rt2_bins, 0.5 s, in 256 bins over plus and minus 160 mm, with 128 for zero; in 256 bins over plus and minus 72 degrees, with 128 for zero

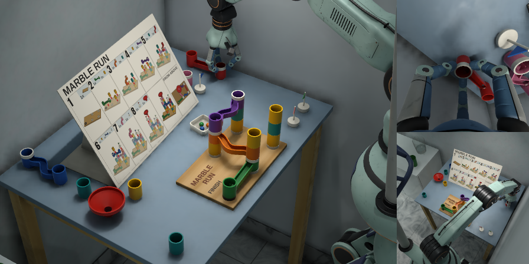R 621 -164 49, 4 -4 -100, 92 39 2, 29, tips 0 -22 145, 20 11 146, -20 11 145. Base. Camera -347 1207 1202, 47 -60 -65, -80 -61 -1

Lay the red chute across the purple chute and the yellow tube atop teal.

0 116 136 155 128 128 128 232 128 134 123 121 124 121 135 124 120 128 128 128
